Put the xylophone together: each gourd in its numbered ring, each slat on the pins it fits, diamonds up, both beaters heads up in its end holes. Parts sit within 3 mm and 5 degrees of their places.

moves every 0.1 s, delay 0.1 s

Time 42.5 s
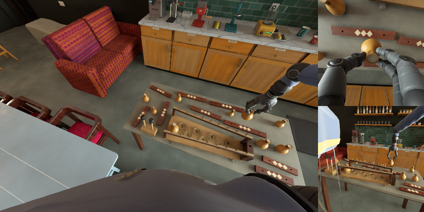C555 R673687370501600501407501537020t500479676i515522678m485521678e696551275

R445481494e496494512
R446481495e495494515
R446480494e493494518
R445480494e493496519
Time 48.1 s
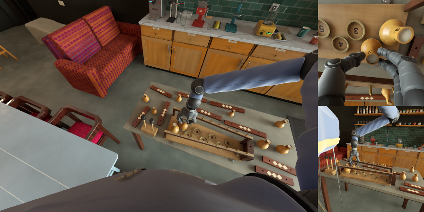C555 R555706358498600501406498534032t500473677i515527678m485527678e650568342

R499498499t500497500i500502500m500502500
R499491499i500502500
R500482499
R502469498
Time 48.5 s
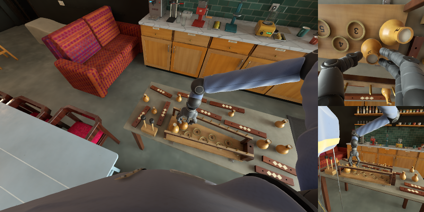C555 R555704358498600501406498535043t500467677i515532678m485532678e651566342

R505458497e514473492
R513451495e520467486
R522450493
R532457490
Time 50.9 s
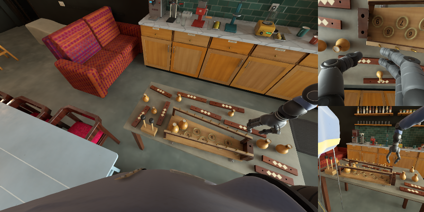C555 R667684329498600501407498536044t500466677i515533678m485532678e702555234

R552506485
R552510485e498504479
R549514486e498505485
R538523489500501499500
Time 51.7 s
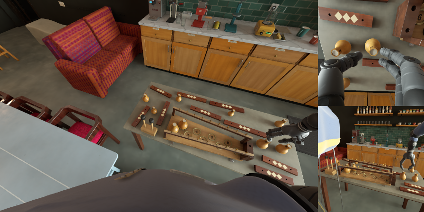C555 R699699321499600500407499536044t500466677i515533678m485532678e701556227

R498502499
hold
hold
R496501501
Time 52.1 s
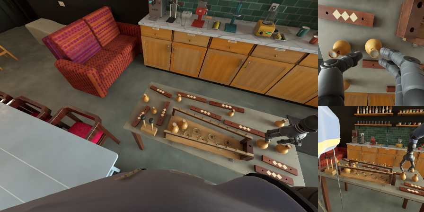C555 R699702321500600500407500536044t500466677i515533678m485532678e702556229

R494505504500500499500
R495512503
R497518501
R499518500
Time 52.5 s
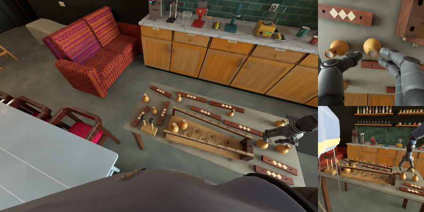C555 R698705322500600500407500536044t500466677i515533678m485532678e702556232

R499513499
R499506499
hold
hold
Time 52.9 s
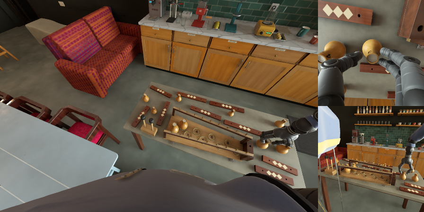C555 R698712322501600500407500536044t500466677i515533678m485532678e702557236

hold
R498499499t500505500i500496500m500495500
Ri500495500m500494500
R499499499t500506500i500495500m500494500
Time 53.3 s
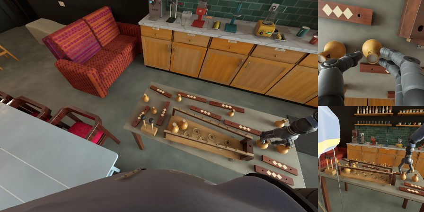C555 R698712322501600500407500536042t500467677i515532678m485531678e702557236

Rt500506500i500495500m500494500
Rt500505500i500495500m500494500
Rt500505500i500495500m500494500
Rt500505500i500495500m500494500
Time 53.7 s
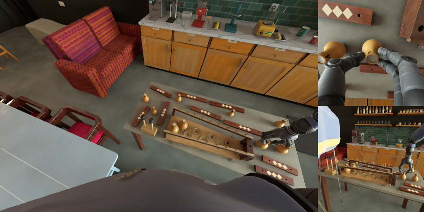C555 R698712322501600500407500536028t500475677i515526678m485524678e702557236

Rt500505500i500495500m500494500
Rt500500499i500495500m500499500
Rt500504498i500498499m500497498
R499499499t500508497i500495498m500494497
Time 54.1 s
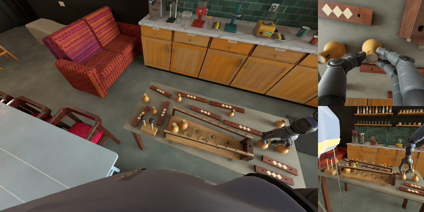C555 R698712322501600500407500536021t500478677i515522679m485520679e702557236

Rt500512496i500494497m500492497
Rt500509497i500494498m500494498
R499497499
R499490499
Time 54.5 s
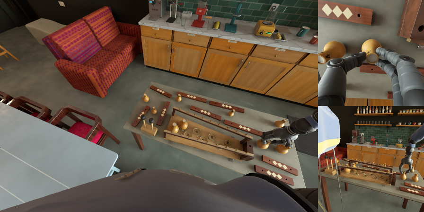C555 R698712322501600500407500536019t500479676i515522678m485519678e702557236

R499480499
R498466499
R498454499
R498446498t500509497i500493498m500493498
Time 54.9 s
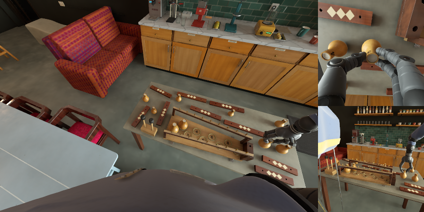C555 R698705322501600500407500536019t500479676i515522678m485519678e702556231

R497443498t500510496i500492497m500492497
R490443497t500511496i500491497m500491497
R480448495
R468459491
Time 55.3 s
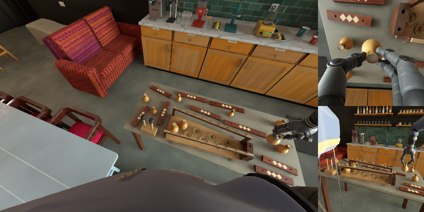C555 R696682322501600501407500536018t500479676i515521678m485518678e701556220

R458471489
R458484488
R464494490
R471499493
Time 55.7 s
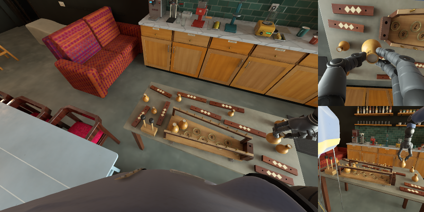C555 R682670318501600501407501536018t500479676i515521678m485518678e700555215

R473501494
R465502493e500503504
R455503493
R447503496
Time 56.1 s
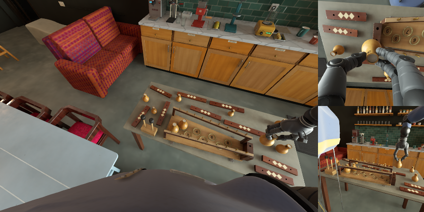C555 R670671315501600500407501536018t500479676i515521678m485518678e700555216

R443504498
R441504503
R442505508
R443504513
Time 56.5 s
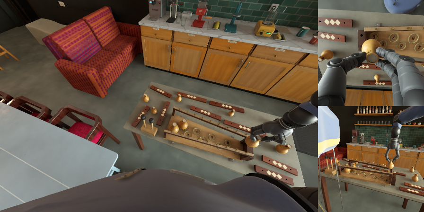C555 R648673315501600500407501536018t500479676i515521678m485518678e702554229

R443504515
R443504516e495498563
R444504517e492499565
R444503517e488500566
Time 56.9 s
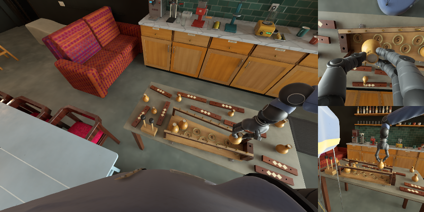C555 R624676320501600500407501537018t500479676i515521678m485518678e701555255

R444504517500499501500e483503566
R444503517e479503566
R444504516500500501500e474503566
R443504516e470506565
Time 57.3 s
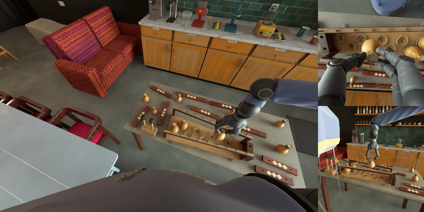C555 R599678328501600500407501536018t500479676i515521678m485518678e690555293

R443504517500500501500e467507562
R444504517e464509558
R446504516e463507554
R453506513i500490497m500493498e466508544
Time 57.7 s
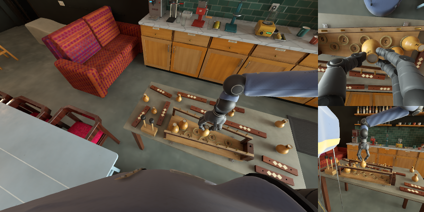C555 R579680335501600500407501536018t500479676i515521678m485518678e677557315

R462509510e472509533
R476512506
R489513502
R497508500t500509497i500491497
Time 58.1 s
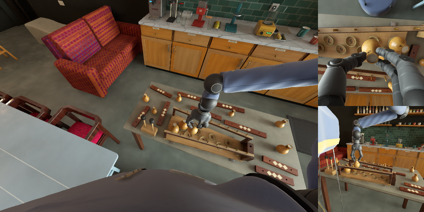C555 R565684339501600500407501536018t500479676i515521678m485518678e664560331

Rt500507498i500493498m500495499
hold
hold
R497506499i500493497
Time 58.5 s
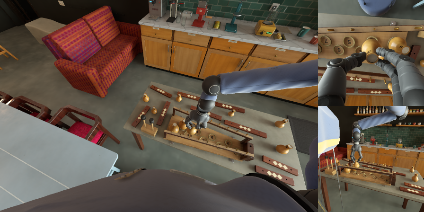C555 R564686340500600500407500536019t500479676i515521678m485518678e663562332

R497514500500500501500
R498525499
R499532499501500501500t500508497m500495498
R499533499t500509497i500492498m500494498e500521495
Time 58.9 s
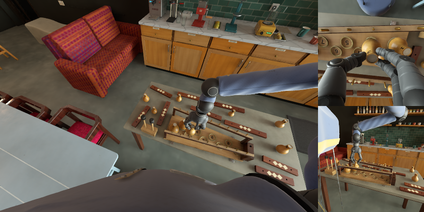C555 R563694340499600500407499536019t500479676i515521677m485518678e663570331

R500527500t500511496i500491497m500493497e500515496
R499518499i500490497
R499511499
R499505498
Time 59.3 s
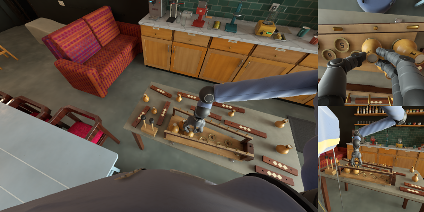C555 R563705340499600500407499536018t500479676i515521678m485518678e662575331

hold
Rt500507498i500493498m500496499
hold
hold
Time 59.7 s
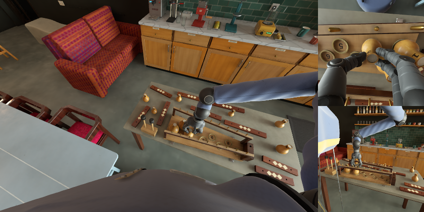C555 R563706340499600501407499536019t500479677i515521678m485518678e662575330

R499496500500500499500
R499495500
R499498499500500499500
R499502499500500499500
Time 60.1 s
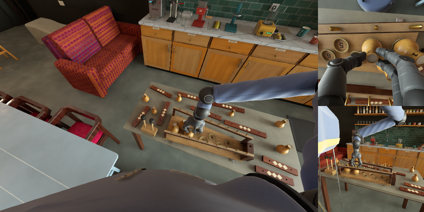C555 R563705340500600501407499536019t500479677i515521678m485519678e662575331

hold
hold
hold
R499499499500499500500t500504499i500496499m500498500
R499500499500498500500t500501500i500499500m500499500
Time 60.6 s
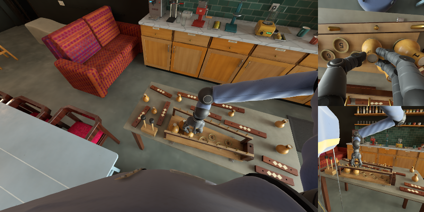C555 R563706340500600500407500536019t500479677i515521678m485519678e661575331

Rt500498500i500501500m500501500
Rt500497500i500503500m500503500
Rt500496500i500504500m500504500
Rt500492500i500508500m500510500
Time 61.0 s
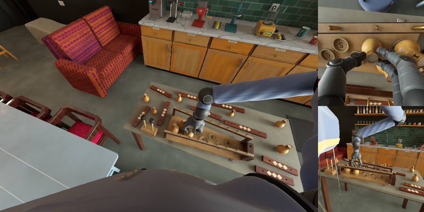C555 R563706340500600500406500534023t500477677i515523678m485520678e661575331

Ri500508500m500509500
Ri500504500
hold
R499498499t500498500i500501500m500502500
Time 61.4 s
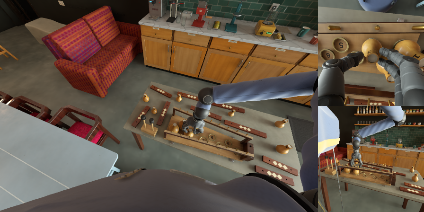C555 R563706340500600500406500534039t500469677i515531678m485529678e661575331

R499491499
R499483499
R501470498
R505459497e510472494
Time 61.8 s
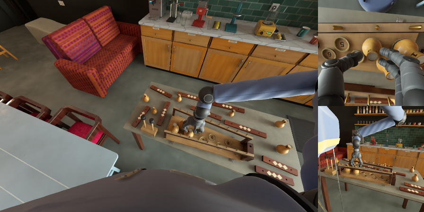C555 R563702340500600500406500534042t500467677i515532678m485531679e662572331

R513451497
R520450496
R531456494
R540465492
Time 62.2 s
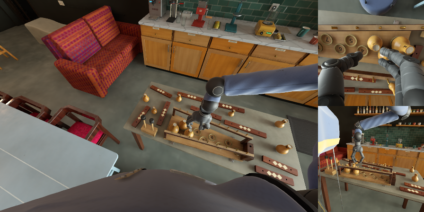C555 R569685339500600501406499534042t500467677i515532678m485531679e669561326

R547476491499500499500e539481447
R552485490e538486441
R553493490e537494436
R554499490e533499434
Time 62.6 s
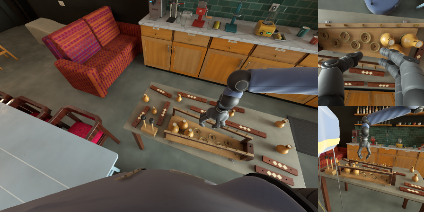C555 R587675336500600500406500534042t500467677i515532678m485531679e684553305

R554503490e528501435
R554504490e525501435
R554505489e519503437
R554505489e516502439
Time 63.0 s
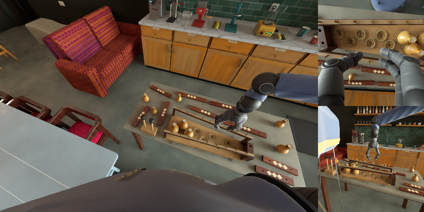C555 R610675333500600500406500534042t500467677i515532678m485531679e695553279

R554505490
R553505490
R554505490500501499500
R554504490
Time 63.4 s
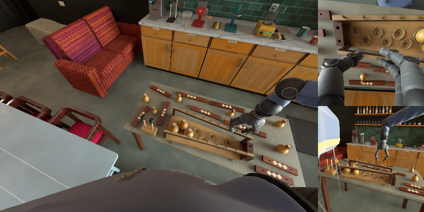C555 R632678329499600500406500534042t500467677i515532678m485531679e701554255

R554504490
R554505489
R553505490
R553504490
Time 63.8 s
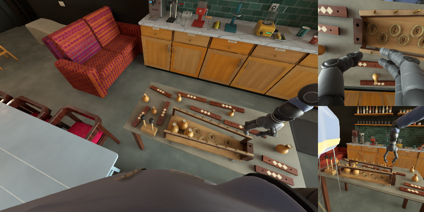C555 R655681325499600499406500535042t500467677i515532678m485531679e702555237

R553504489
R554504490
R553504490e498503478
R553504489e497504482
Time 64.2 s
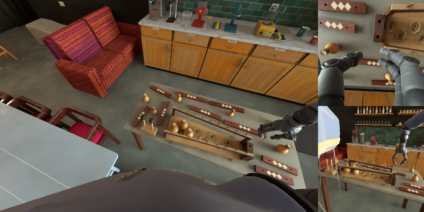C555 R681684321499600500406499535042t500467677i515532678m485531679e701555223

R553504490e498504485
R553504491501501499500
R553506489
R553505489
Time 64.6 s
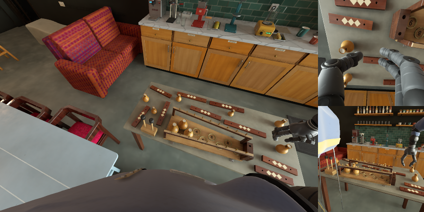C555 R703687317499600500407499536042t500467677i515532678m485531679e701556218

R551508490
R548514491
R537523494
R524530496
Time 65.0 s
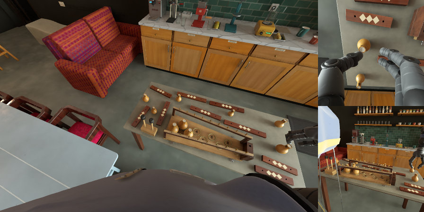C555 R725692314499600500407499536042t500467677i515532678m485531679e701555220

R511527498
R503520498
R499510499
hold
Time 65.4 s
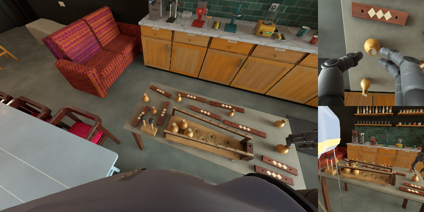C555 R729703313500600500407500536042t500467677i515532678m485531679e701555225

hold
hold
hold
hold
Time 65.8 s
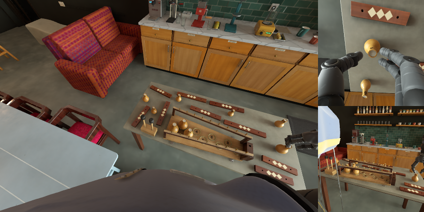C555 R729703313500600500407500536042t500467677i515532678m485531679e701555225

hold
R498497500
hold
hold
hold
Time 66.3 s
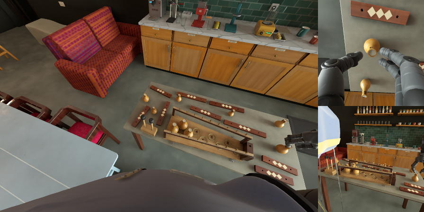C555 R729703313500600500407500536042t500467677i515532678m485531679e701555225

R500503499500501500500
R500509499
R499515499
R498517500
R499515499
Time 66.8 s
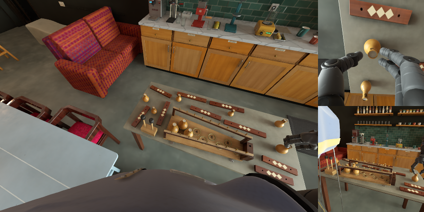C555 R730707313500600500407500537042t500467677i515532678m485531679e701556228

R499509499500500499500
R499503498
R498500499
hold
